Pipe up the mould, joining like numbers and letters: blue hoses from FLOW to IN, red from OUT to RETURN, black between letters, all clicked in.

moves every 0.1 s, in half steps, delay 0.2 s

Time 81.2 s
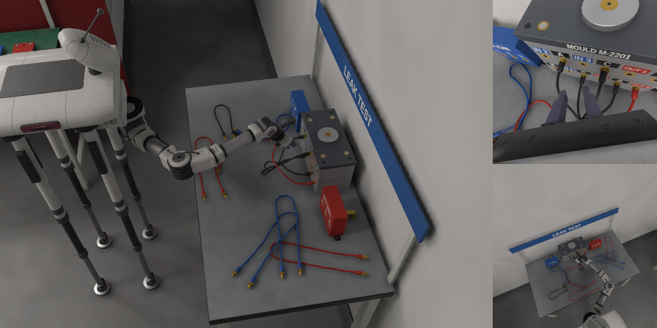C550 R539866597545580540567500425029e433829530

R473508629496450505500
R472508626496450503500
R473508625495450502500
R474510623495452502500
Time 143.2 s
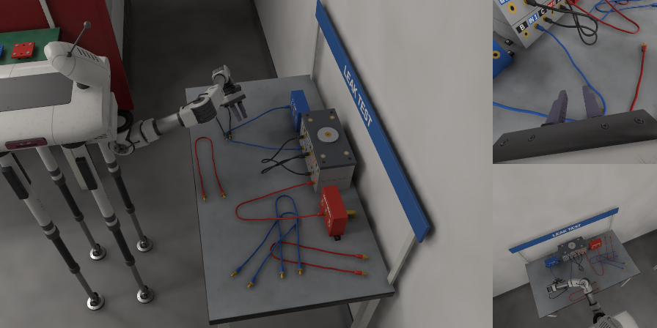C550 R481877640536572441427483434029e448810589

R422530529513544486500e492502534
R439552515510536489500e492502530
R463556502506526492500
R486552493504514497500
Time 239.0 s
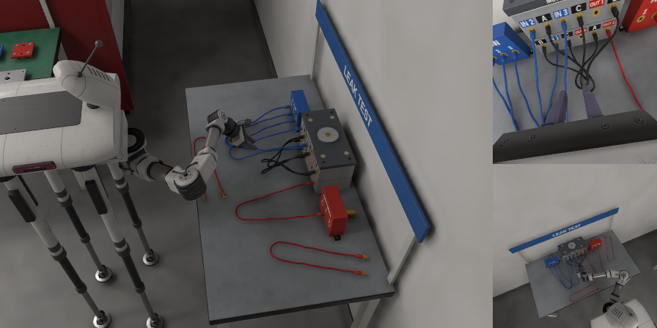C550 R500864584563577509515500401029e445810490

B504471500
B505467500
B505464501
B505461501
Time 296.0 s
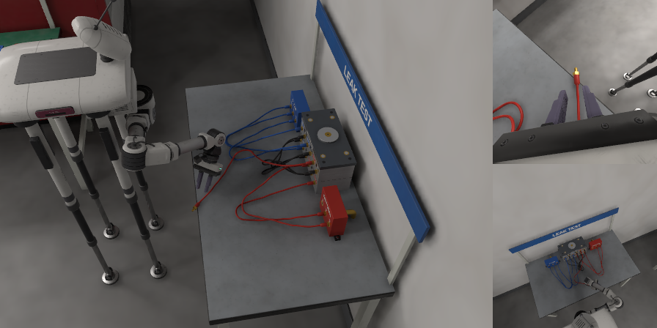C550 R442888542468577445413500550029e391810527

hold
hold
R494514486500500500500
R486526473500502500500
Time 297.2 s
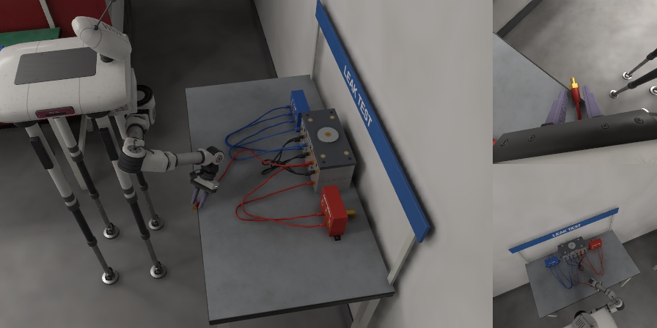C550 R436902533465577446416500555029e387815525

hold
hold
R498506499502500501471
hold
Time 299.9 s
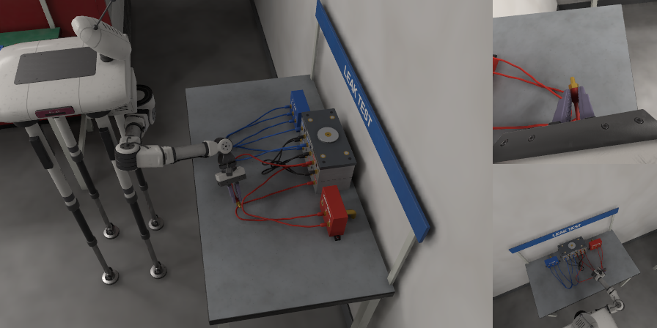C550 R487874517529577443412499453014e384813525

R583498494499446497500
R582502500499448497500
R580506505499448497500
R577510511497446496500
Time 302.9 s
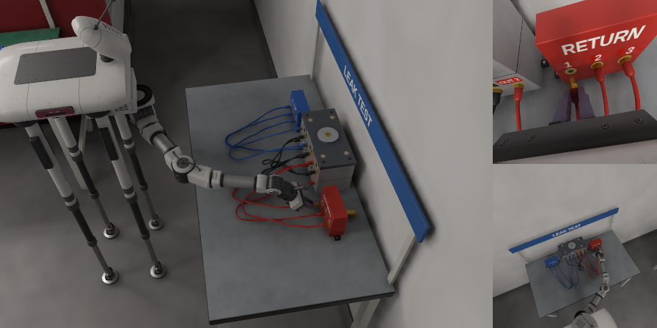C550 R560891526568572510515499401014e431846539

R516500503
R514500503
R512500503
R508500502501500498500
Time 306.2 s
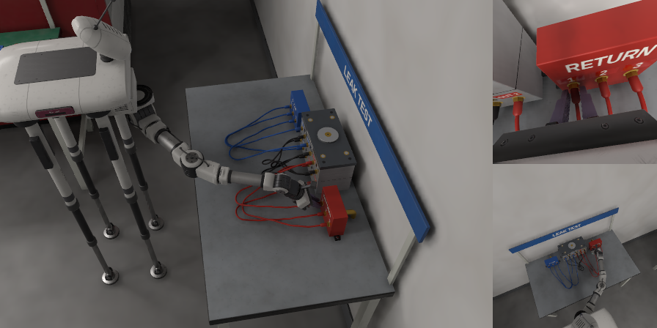C550 R566890527569572510515499401029e438846545

R498496499
R486480497
R470460497
R452442499
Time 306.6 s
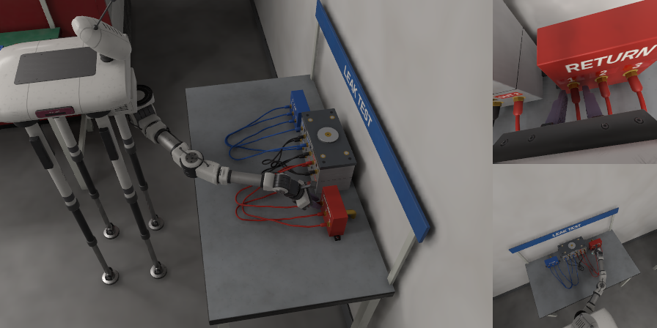C550 R565889527569572510515499401029e437845544

R439432506
R428432516
R420440528
R416452539501498503500
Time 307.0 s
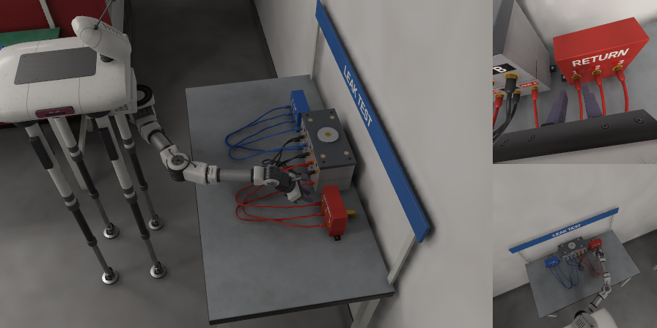C550 R552875528569572509515499401029e422837533

R415460548501498503513
R416462550501500503500
R416462550501500503526
R421466548501498503500
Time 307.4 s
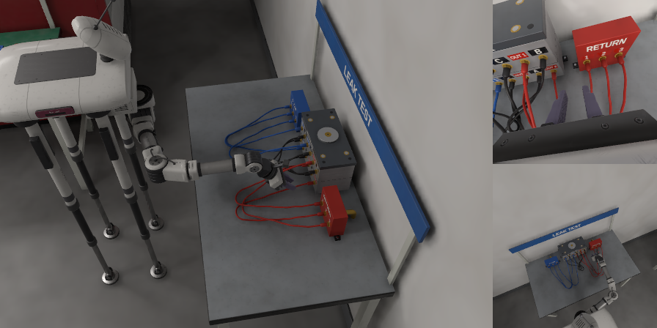C550 R534866537568573509515499401029e403829526

R431470542501498503517
R447476532
R465484523501500503500
R484492510
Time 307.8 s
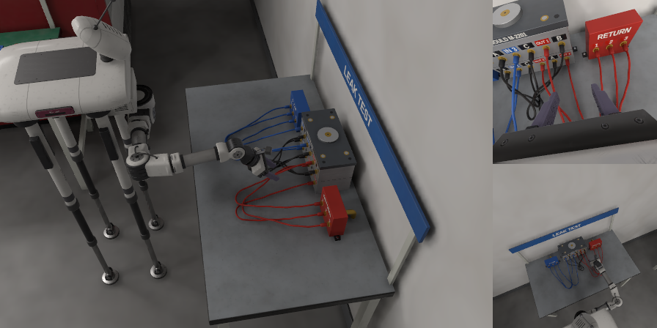C550 R519859546567574510515499401060e390822524

R496498503
hold
hold
hold
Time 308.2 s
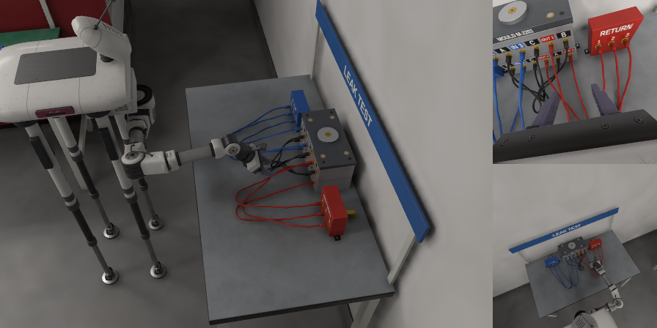C550 R517858547566574510515500401060e389821524

hold
hold
hold
hold
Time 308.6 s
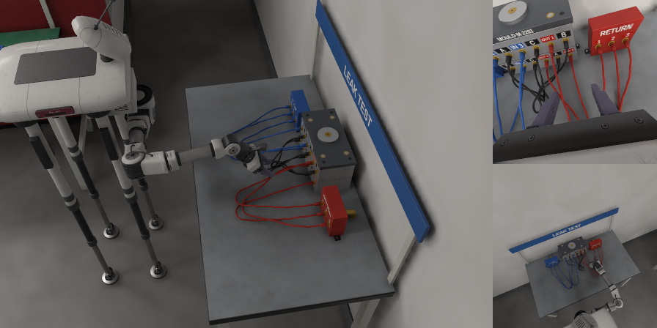C550 R517858547566574510515500401060e389821524

hold
hold
hold
hold
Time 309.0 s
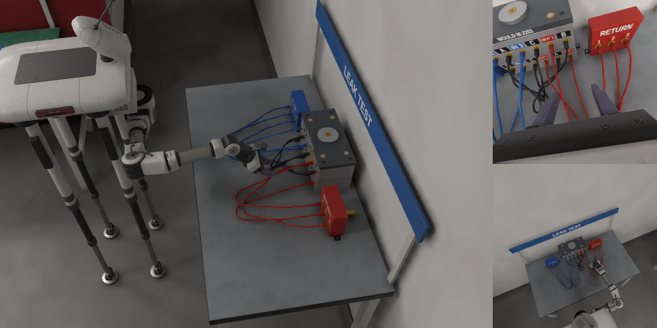C550 R517858547566574510515500401060e389821524

done
